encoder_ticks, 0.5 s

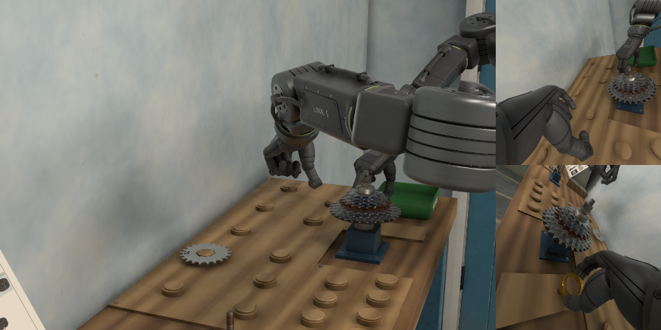R joints 108 55 -124 131 63 -36 37, 417 -111 54, 0 0 -100, 61 79 0, 38, tips 13 14 104, 20 65 105, 5 64 105, -8 36 47, -19 35 42. L joints 110 66 -105 114 110 -51 5, 469 176 170, -18 -20 -96, -74 67 0, 27, tips 13 -12 90, 13 -66 91, 5 -37 62, -8 -34 55, -18 -33 50. Torso joints 690. Base. Camera 155 1147 498, 37 -88 -28, -92 -39 -1
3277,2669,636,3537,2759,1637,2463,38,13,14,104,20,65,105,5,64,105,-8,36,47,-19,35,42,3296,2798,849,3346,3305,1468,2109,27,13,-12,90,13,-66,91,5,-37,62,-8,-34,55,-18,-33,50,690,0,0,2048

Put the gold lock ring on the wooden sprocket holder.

3186,2660,639,3510,2647,1657,2508,23,13,33,100,19,55,103,5,55,103,-8,36,46,-18,35,42,3296,2798,849,3346,3305,1468,2109,27,13,-12,90,13,-66,91,6,-37,62,-8,-34,55,-18,-33,49,690,0,0,2048
